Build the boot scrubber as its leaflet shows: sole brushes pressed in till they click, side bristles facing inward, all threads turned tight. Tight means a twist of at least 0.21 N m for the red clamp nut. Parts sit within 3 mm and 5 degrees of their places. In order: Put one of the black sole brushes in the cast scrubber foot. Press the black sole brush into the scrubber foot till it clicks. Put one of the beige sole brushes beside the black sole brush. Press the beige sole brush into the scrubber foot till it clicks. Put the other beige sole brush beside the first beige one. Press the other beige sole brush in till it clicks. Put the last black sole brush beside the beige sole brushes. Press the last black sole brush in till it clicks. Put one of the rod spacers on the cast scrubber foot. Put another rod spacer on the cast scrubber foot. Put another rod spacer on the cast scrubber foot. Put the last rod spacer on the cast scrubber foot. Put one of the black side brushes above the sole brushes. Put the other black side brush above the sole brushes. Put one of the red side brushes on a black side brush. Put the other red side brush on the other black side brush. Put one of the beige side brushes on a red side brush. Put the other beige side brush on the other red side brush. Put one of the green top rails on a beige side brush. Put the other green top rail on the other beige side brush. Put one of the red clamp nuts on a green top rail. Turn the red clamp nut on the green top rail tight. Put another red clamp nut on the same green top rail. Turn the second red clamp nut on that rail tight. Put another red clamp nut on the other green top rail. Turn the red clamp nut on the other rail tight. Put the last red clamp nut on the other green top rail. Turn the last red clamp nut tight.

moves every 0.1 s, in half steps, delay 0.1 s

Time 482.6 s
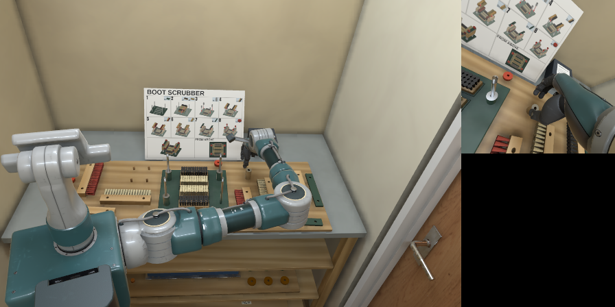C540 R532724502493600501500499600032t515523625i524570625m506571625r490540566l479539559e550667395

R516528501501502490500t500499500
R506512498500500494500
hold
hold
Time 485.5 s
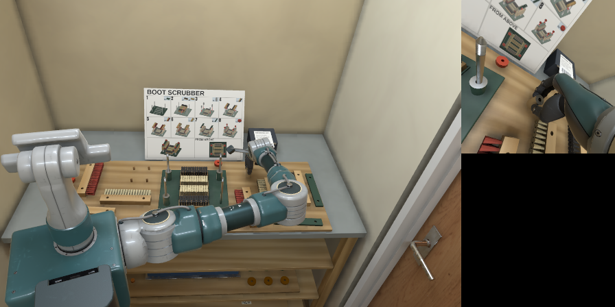C540 R536735503501600501501499600014t515534623i523563625m505563625r490541560l479539554e549668399

R498466498t502521492i498488496m501490496r500501497l500501498
R498478498t502518493i498489496m500491496
Rt502517494m500492496l500501499
Ri498490496r499501499l500501499
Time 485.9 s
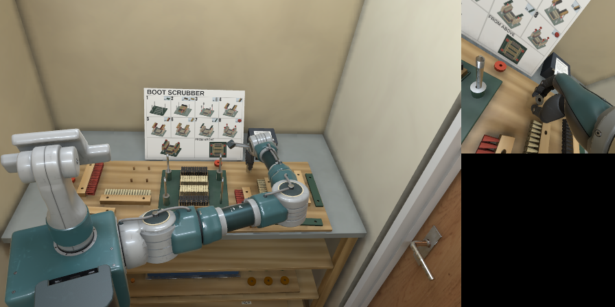C540 R536729503500600501501499600014t515534623i524563625m506562625r491541557l479541552e549667398

Ri497490497
Rt502519494r499501499
R493486487t503521492i497488496m500490496r500501499
R482462473t503522492
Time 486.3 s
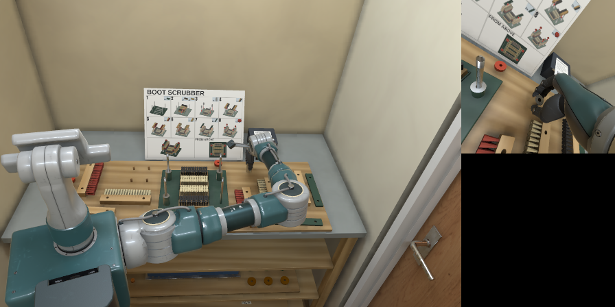C540 R536730503500600500501500600014t515534623i524563625m506563625r490542556l478541551e549667398

R467436452502498500500t503521492
R453420430502496500500
R446416418500494500500t503523490i498486495m500488495
R440416411500494502500t503526488i498485494m500487494e515492433
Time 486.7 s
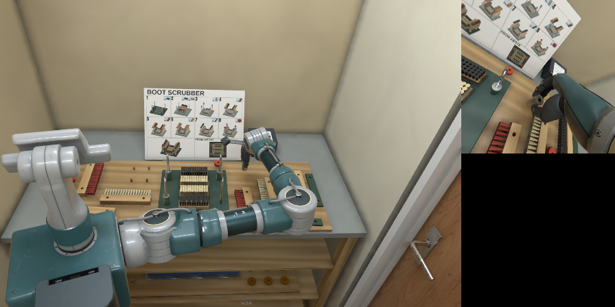C540 R529717492501600502500498600014t515534623i524563625m506563625r490543556l478541551e552665389

R438422409500494502500t504529487i497483494m500486494
R437426407500494502500
R438438409500494500500
R444454420500494500500t504527488i497484494
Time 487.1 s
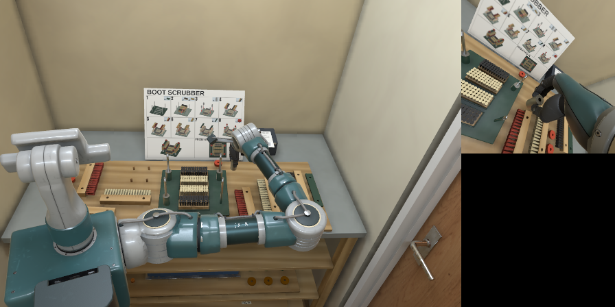C540 R517702474500600503496497600013t514534623i524563625m506563625r490543556l478541551e554663376

R456478437t504526489i497485494m499487494
R471502460500496502500t504524490i497485495
R483514479i497486495m499488494
R493510491t503516494i498490497m500492497
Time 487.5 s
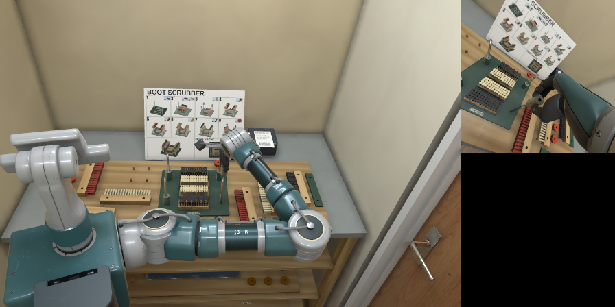C540 R509699463500600503493497600013t514534623i524563625m506563625r490543556l478541551e554662368

Rt503515495
hold
Rt502516495
hold
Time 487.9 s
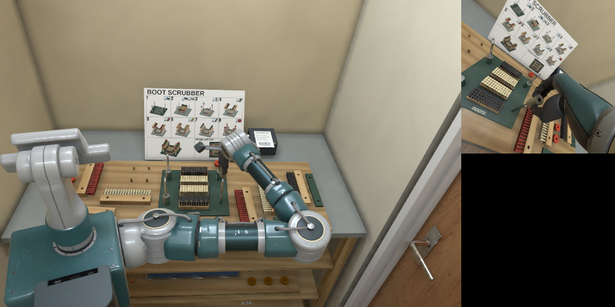C540 R509699463500600503493497600014t515533623i524563625m506562625r490543556l478541551e554662367

Rt502518494
hold
R498500500
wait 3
R496506500
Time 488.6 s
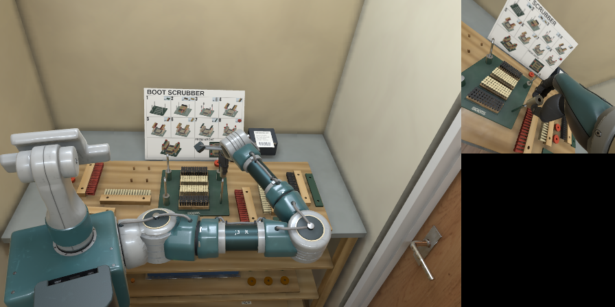C540 R509700463500600503492497600014t515534624i524563625m506562625r490543556l478541551e554662367

R496512500502500498500
R496516500
R498516498
R498518498e500504496
